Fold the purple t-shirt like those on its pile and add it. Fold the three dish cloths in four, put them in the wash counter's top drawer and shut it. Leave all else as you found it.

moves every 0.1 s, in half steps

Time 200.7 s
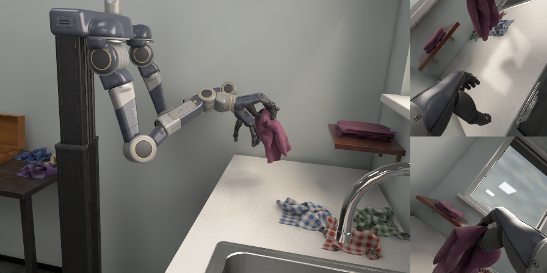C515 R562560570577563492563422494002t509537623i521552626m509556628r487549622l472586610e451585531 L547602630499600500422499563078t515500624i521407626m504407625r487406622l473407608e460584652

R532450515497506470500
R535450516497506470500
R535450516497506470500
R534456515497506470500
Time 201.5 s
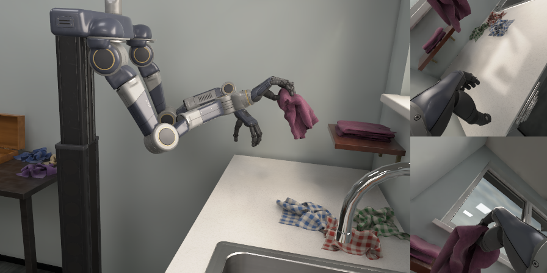C515 R579540576595523482523403496002t509537623i521552626m510556628r487549622l472586610e468577535 L547602630499600500422499563078t515500624i521407626m504407625r487406622l473407608e460584652

R535468512494506470500
R532470511495504471500
R527474509494504474500
R519482506496502482500
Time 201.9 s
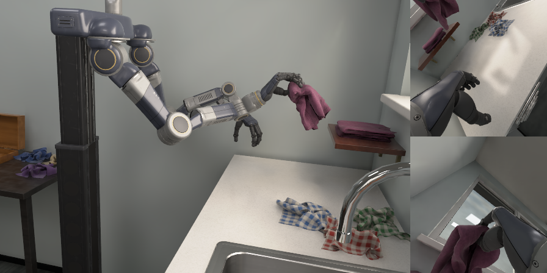C515 R587533579597502477502400500001t509538623i521552626m510556628r487549622l472586610e478568537 L547602630499600500422499563078t515500624i521407626m504407625r487406622l473407608e460584652

R510490502497502488500 L497498499
R502494499
hold
hold
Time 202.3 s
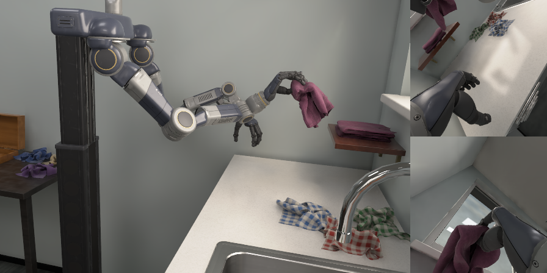C515 R588532579597496476496400501001t509538623i521552626m510556628r487549622l472586610e480566539 L547602630499600500422499563078t515500624i521407626m504407625r487406622l473407608e460584652

hold
hold
hold
hold
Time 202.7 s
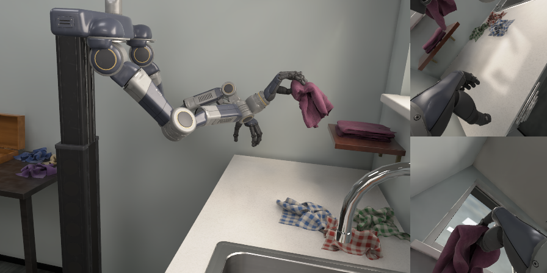C515 R588532579597497476497400501001t509538623i521552626m510556628r487549622l472586610e480566539 L547602630499600500422499563078t515500624i521407626m504407625r487406622l473407608e460584652

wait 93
R493498495 L496498495 B501500501
R490498489 L494498492 B503500503
R488500484502502499500 L491498487500502500500 B505500506
R485500478502504499500 L491500482500504500500 B506500509
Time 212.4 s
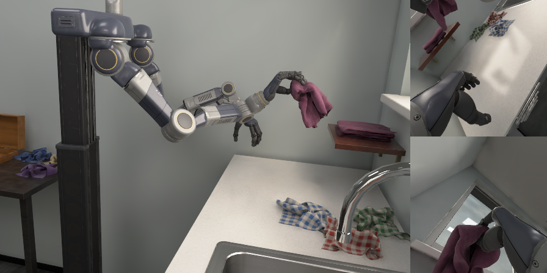C515 R588532579597497477497400501001t509538623i521552626m510556628r487549622l472586610e481567538 L547602630500600500422500562078t515500624i521407626m504407625r487406622l473407608e460585652

R481498474500506500500 L488500479500506500500 B507500510
R476498469 L484498477500506500500 B509501512
R472498465499506498500 L482498473500506500500 B511501514
R468498462499508498500 L483498470500506500500 B512500516
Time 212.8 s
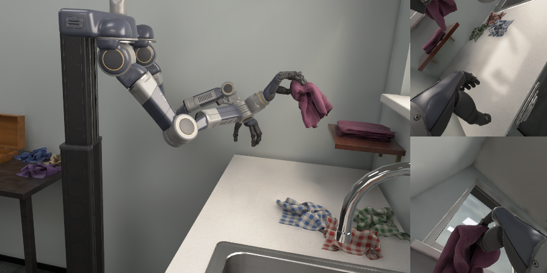C515 R588532579597497477497400501001t509538623i521552626m510556628r487549622l472586610e482571536 L547602630500600500422499563078t515500624i521407626m504407625r487406622l473407608e461585653

R469498459499508498500 L481500467500506500500 B513500517
R466498454500506500500 L478500464500506500500 B514501518
R463498451500508500500 L477498462500508500500 B515501519
R461498452500508500500 L477498462500508500500 B516500521
